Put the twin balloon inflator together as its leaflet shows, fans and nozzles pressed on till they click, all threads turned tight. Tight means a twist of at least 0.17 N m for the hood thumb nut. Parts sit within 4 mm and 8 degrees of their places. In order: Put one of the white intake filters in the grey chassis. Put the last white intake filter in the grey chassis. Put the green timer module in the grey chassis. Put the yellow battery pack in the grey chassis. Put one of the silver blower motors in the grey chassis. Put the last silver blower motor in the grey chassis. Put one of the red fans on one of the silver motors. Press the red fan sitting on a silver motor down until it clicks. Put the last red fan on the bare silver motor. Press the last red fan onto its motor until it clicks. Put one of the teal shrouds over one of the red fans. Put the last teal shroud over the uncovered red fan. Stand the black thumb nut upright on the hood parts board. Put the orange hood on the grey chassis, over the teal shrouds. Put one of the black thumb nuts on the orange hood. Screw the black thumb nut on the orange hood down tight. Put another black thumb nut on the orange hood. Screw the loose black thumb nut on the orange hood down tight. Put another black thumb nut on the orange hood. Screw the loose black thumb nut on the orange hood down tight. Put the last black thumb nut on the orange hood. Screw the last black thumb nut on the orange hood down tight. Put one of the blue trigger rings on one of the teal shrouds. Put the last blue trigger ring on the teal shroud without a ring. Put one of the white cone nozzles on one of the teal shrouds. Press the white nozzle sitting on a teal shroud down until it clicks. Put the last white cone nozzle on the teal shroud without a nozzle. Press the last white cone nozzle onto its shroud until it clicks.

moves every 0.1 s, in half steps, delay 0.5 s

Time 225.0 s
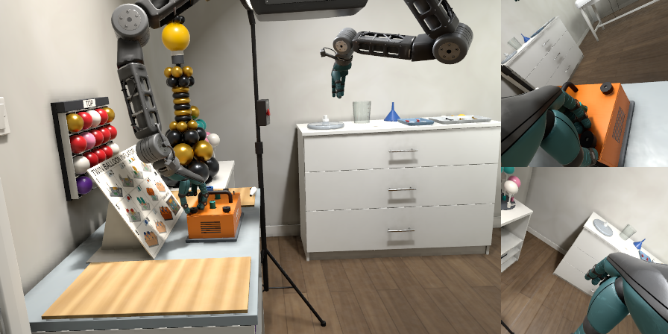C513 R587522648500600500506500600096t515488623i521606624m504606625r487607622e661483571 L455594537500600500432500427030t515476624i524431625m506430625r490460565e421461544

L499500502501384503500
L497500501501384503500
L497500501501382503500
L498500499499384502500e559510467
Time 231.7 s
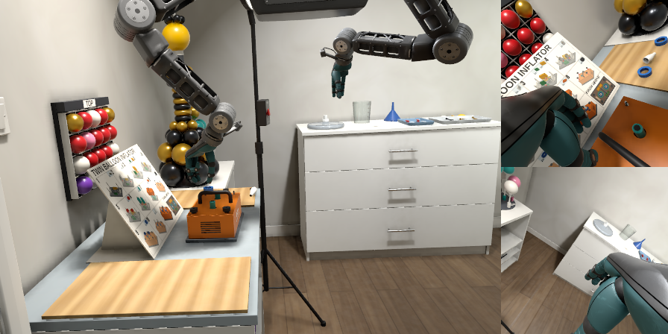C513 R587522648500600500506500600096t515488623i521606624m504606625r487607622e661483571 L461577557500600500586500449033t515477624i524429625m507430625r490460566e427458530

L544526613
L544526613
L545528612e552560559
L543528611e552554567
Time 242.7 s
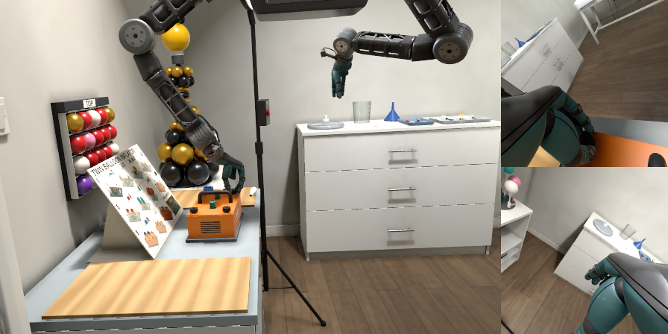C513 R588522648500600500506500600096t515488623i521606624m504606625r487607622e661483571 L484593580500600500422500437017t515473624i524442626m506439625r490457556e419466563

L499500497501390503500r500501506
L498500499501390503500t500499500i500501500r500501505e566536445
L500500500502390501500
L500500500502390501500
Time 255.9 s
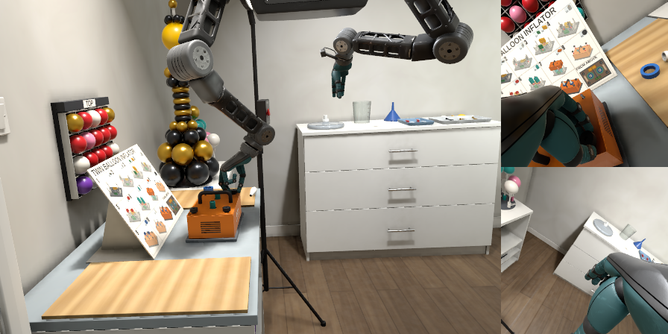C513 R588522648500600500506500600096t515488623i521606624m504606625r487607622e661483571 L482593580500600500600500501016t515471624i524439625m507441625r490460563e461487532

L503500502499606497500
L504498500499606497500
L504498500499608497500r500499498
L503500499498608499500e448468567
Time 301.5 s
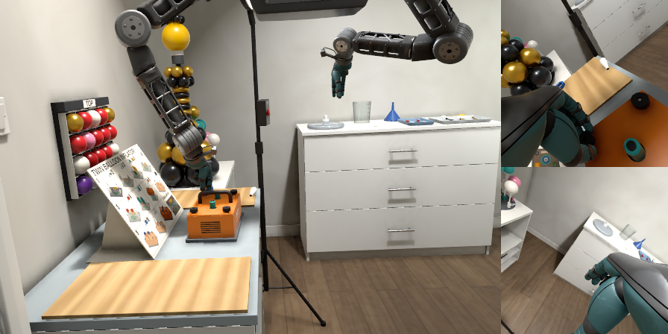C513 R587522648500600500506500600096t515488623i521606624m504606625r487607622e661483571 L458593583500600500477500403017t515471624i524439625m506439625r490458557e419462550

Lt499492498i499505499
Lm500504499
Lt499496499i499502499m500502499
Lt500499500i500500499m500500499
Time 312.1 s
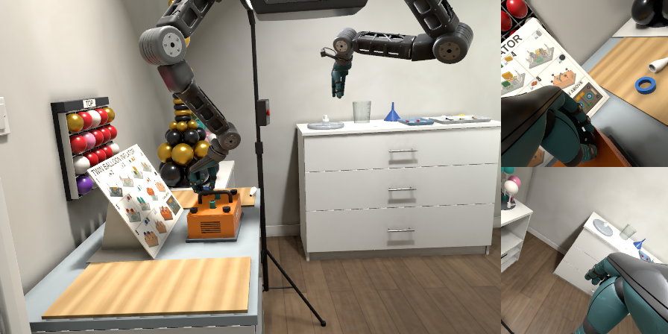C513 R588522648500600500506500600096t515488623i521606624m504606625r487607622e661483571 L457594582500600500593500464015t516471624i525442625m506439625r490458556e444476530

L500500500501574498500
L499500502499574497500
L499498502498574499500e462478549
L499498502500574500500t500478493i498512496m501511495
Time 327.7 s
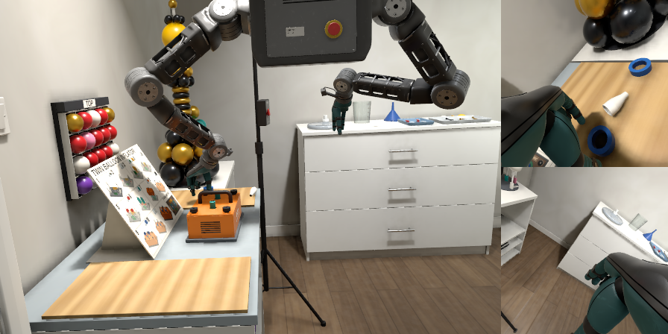C513 R588557648500600500506500600096t515488623i521606624m504606625r487607622e661518571 L448607623500600500585500447038t515490625i515417626m506457574r490460566e421502556

L505514508t500496500i500505500
Li500505500
Lt500496500i500506500
Lt500496500i500506500
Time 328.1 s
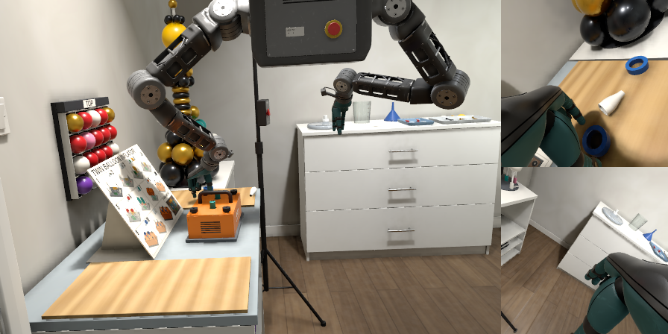C513 R588557648500600500506500600096t515488623i521606624m504606625r487607622e661518571 L449610624500600500585499447035t515488625i515419626m506457574r490460566e422505557

Lt500496500i500506500
Lt500497499i500504499
Lt501492499i501509498m500500498r500500499
Lt501486498i502513497m500500497r500500497
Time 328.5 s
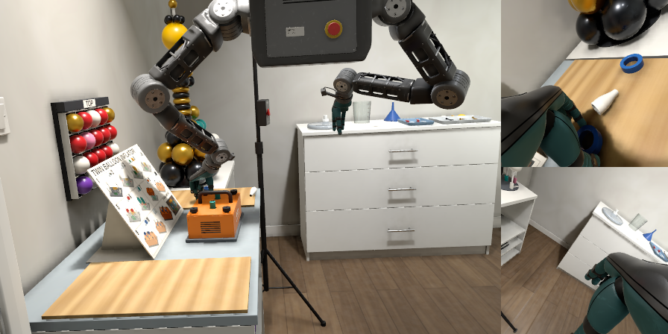C513 R588557648500600500506500600096t515488623i521606624m504606625r487607622e661518571 L450613626500600500585499447028t515483625i515424626m506457574r490460566e425508557

Lt501485497i502514497m500500497
Lt501484497i501515497m500500497r500500497
L500498500m500500497r500500497
L500484500m500500497
L500466500m500500497r500500497
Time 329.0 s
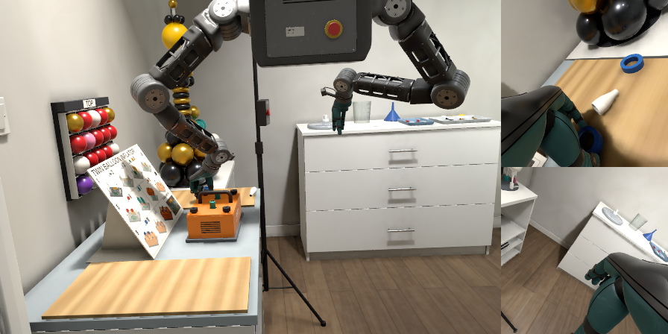C513 R588557648500600500506500600096t515488623i521606624m504606625r487607622e661518571 L450613625500600500585500447025t515482624i515428626m506457573r490460565e425508557

L500442500e470464507
L499422502m500500497r500499497e460450510
L500412500e459442512
L502414494
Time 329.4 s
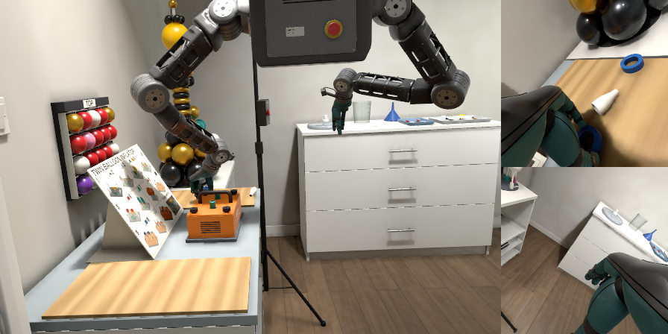C513 R588557648500600500506500600096t515488623i521606624m504606625r487607622e661518571 L450612625500600500585500447023t515481624i515428626m506457569r490460562e425508557

L507426474m500499498r500499499
L513442446
L520464413
L526480388499500502500m500499499r499499499e488462485
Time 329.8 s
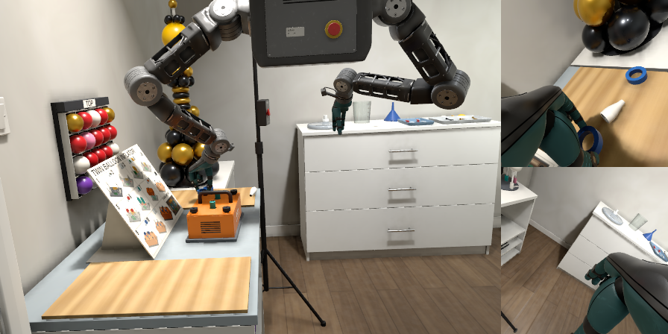C513 R588557648500600500506500600096t515488623i521606624m504606625r487607622e661518571 L450601625500600500585500447023t515481624i515428626m506456566r490460558e419500558

L529486376
L529486376e495476485
L529486376e496484491
L528486378e498492492
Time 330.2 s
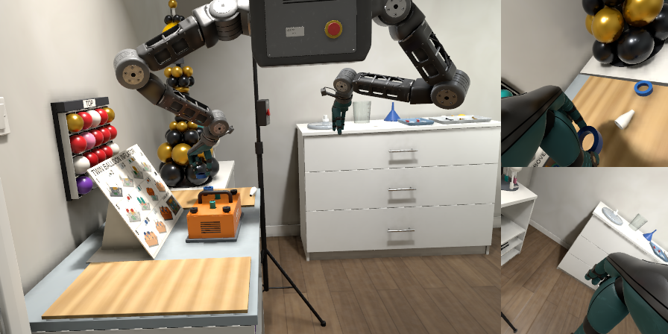C513 R587557648500600500506500600096t515488623i521606624m504606625r487607622e661518571 L451585620500600500585500447024t515481624i515428626m506456563r490458557e412487559

L529488376497500501500e505504484
L529486376e510508469
L528488378e514510459
L525492383e518514461
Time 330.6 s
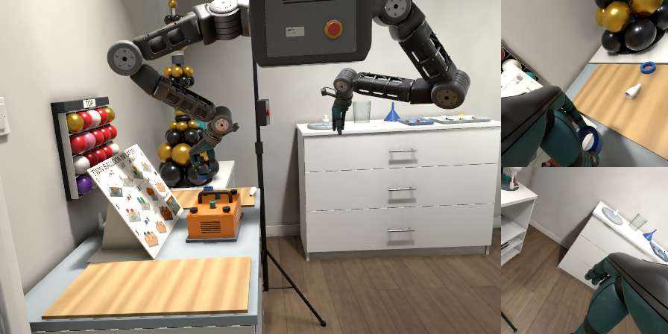C513 R588557648500600500506500600096t515488623i521606624m504606625r487607622e661518571 L457581594500600499585500447024t515481624i515428626m506455562r489457556e410480556

L520512409e522522462
L515532439
L509540468
L502536489
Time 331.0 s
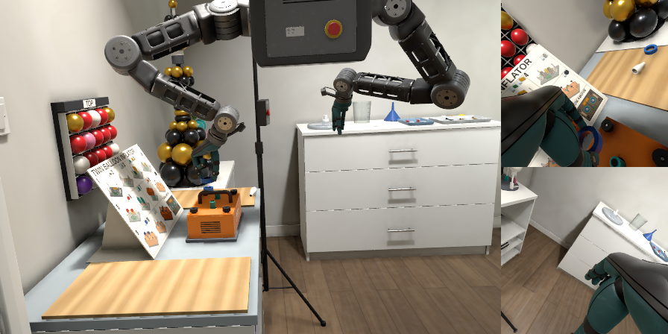C513 R588557648500600500506500600096t515488623i521606624m504606625r487607622e661518571 L463578568499600499585500447024t515481624i515428626m506455562r489457556e410480552

L499522502
hold
hold
L500500500
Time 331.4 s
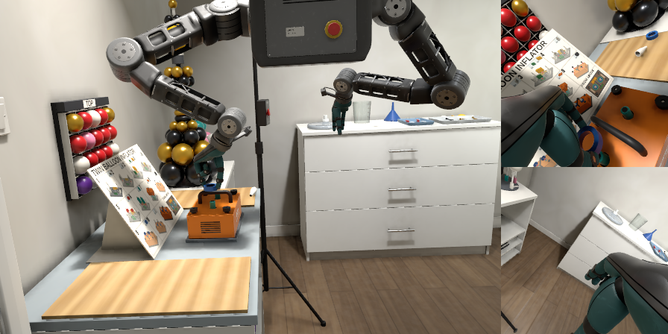C513 R588557648500600500506500600096t515488623i521606624m504606625r487607622e661518571 L467580548499600499585500447024t515481624i515428626m506455562r489457556e415484544

L500502500t500485497
L500508500
L502516501
L502528501
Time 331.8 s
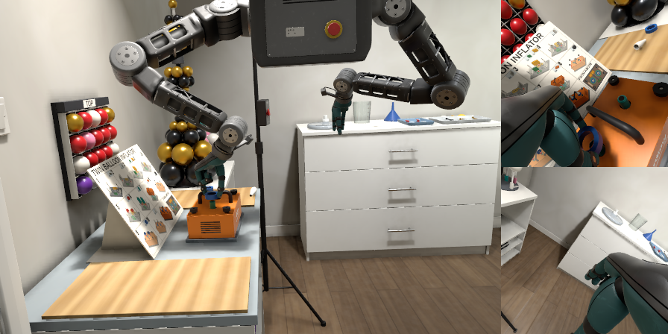C513 R588557648500600500506500600096t515488623i521606624m504606625r487607622e661518571 L468585547499600498585500447024t515481624i515428626m506455562r489457556e416486541

L500534500
L500530500
L500520500
L499510502
hold
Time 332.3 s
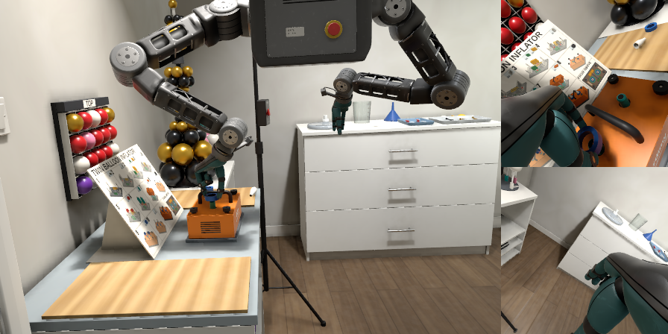C513 R587557648500600500506500600096t515488623i521606624m504606625r487607622e661518571 L468587547499600498585500447024t514481624i515428626m506455562r489457556e417487541

L500500500
hold
Lt501489498i502512497
Lt500496499i500504499
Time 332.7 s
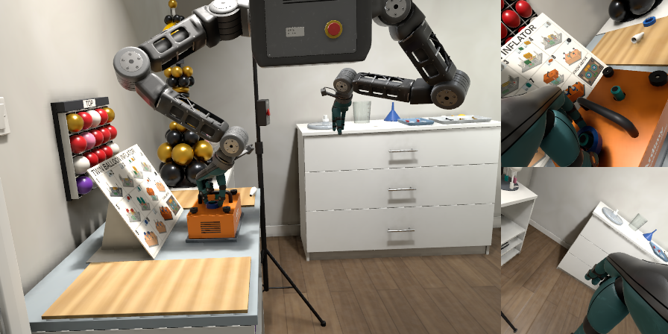C513 R588557648500600500506500600096t515488623i521606624m504606625r487607622e661518571 L468593547499600498585500447024t514481624i515428626m506455562r489457556e419490540

Lt500501500i500499500
Lt500503500i500496500
Lt500505500i500495500
Lt501507500i501491500m500501505r500502504
Lt501504500i500494500m500502507r501503506
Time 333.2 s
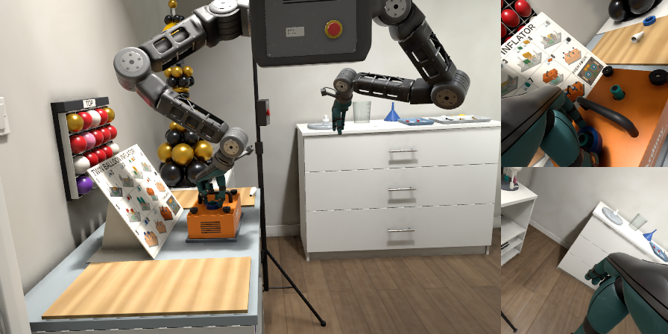C513 R588557648500600500506500600096t515488623i521606624m504606625r487607622e661518571 L468594547499600498585500447025t514481624i515428625m506455562r489457556e419490540

Lt501501500i500497500m500501508r501503507
Lm500500506r501501506
Lm500500505
L500496500t500502500i500498500r500499503
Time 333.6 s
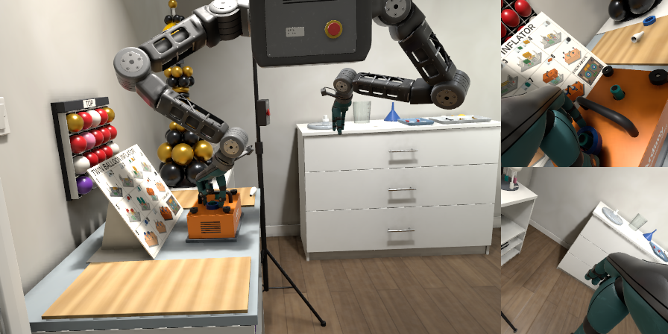C513 R588557648500600500506500600096t515488623i521606624m504606625r487607622e661518571 L468594547499600498585500447031t514485624i515423625m506455563r489457556e419490540

L500484500
L500468500
L497446501
L499428502
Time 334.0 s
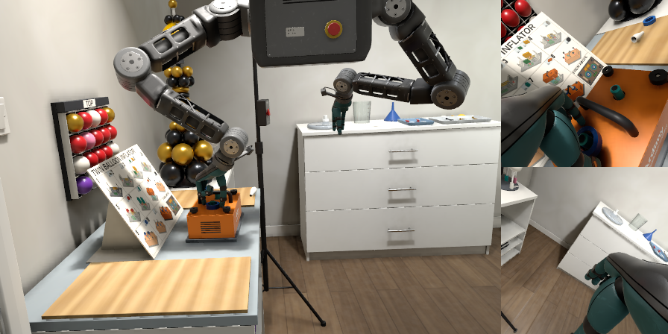C513 R588557648500600500506500600096t515488623i521606624m504606625r487607622e661518571 L468594547499600498585500447035t515488624i515419625m506456572r490461564e419490540

L498426511
L497438524
L491470556
L486504586e483498549
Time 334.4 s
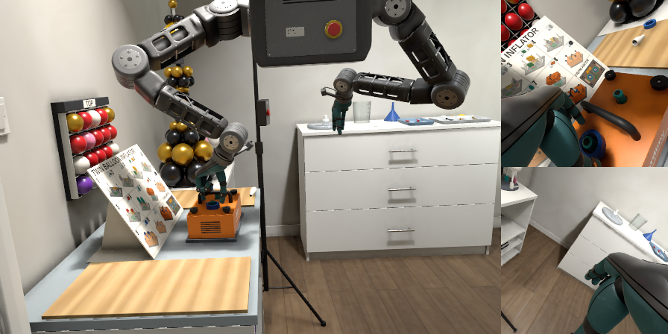C513 R588557648500600500506500600096t515488623i521606624m504606625r487607622e661518571 L468589547499600498585500447037t515489624i515417625m506457574r490460566e418488540

L483526608501500498500
L481532616
L481534616
L481536616502500501500
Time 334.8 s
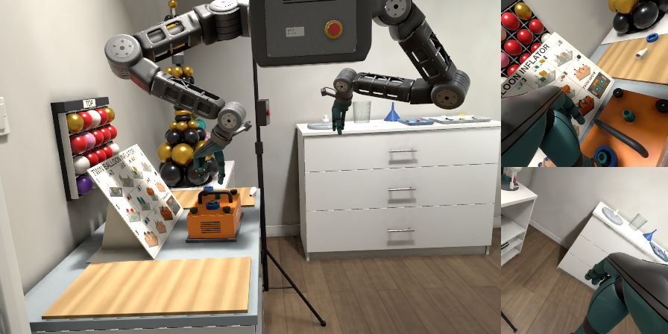C513 R588557648500600500506500600096t515488623i521606624m504606625r487607622e661518571 L467574551499600498585500447038t515489624i515417625m506457574r490460566e413481545

L482536617
L482534617
L481534616
L481534616
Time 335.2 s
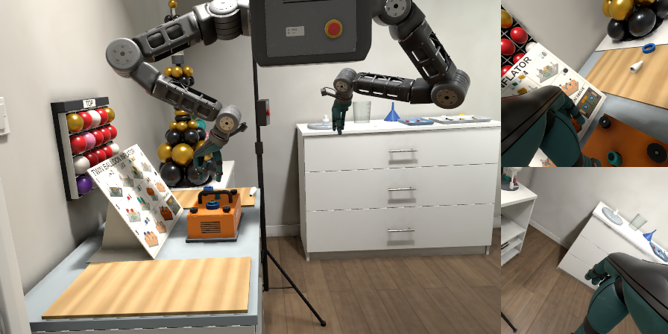C513 R588557648500600500506500600096t515488623i521606624m504606625r487607622e661518571 L463580574500600498585499447038t515489624i515417625m506457574r490460566e410481555

L481534616e515540524
L482534617501500498500e519544529
L481536616e524548529
L481536616e530552531
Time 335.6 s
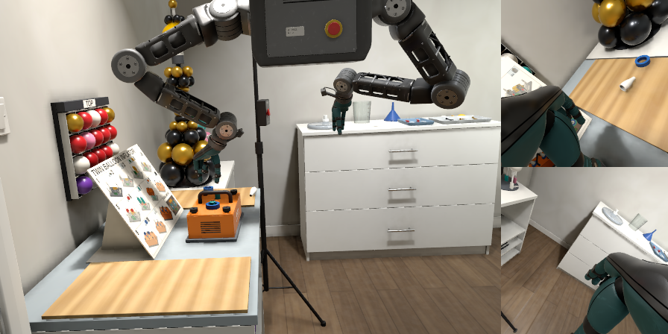C513 R587557648500600500506500600096t515488623i521606624m504606625r487607622e661518571 L459587599500600499585500447038t515489624i515417625m506457574r490460566e411486560

L481534616e534552536
L482534617e538552541
L482534614e541550547
L483532608e542544550
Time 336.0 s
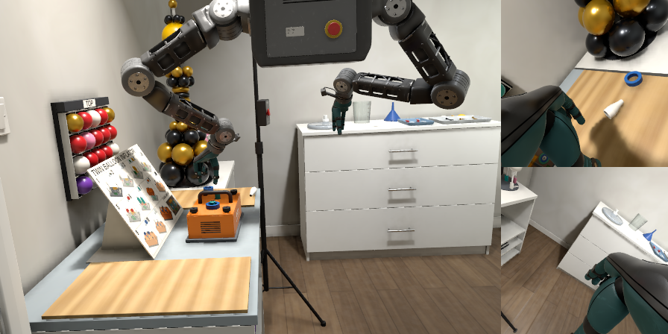C513 R587557648500600500506500600096t515488623i521606624m504606625r487607622e661518571 L455595624500600499585499447038t515489624i515417625m506457574r490460566e415495565

L487524584e534532543
L491516556503500499500
L494508527
L497502508
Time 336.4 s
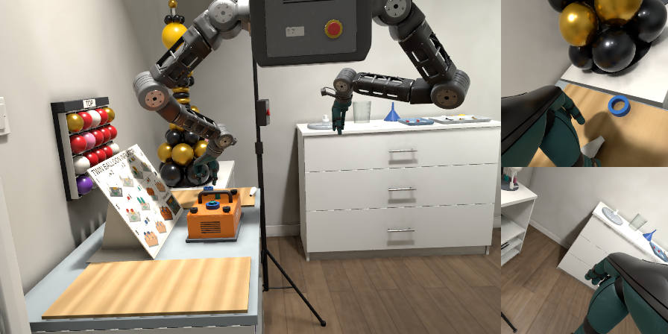C513 R587557648500600500506500600096t515488623i521606624m504606625r487607622e661518571 L451602649501600499585499447038t515489624i515417625m506457574r490460566e422506573

hold
hold
L502512504501500503500
L506522509t500494500i500505500
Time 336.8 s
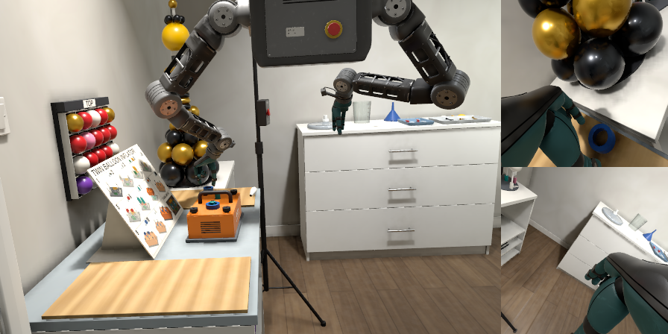C513 R588557648500600500506500600096t515488623i521606624m504606625r487607622e661518571 L449607665501600500585499447038t515489624i515417625m506457574r490460566e429513582

L511526512
L507524512i500505500
L503516507t500496500i500505500
Li500505500
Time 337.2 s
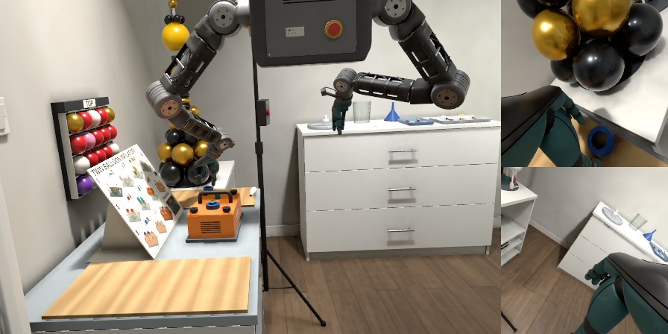C513 R587557648500600500506500600096t515488623i521606624m504606625r487607622e661518571 L449607665501600500585500447038t515489624i515417625m506457574r490460566e430514582

Lt500497500i500505500
Lt500496500i500505500
Lt501500500i500501500
Lt501495499i501506499r500500499
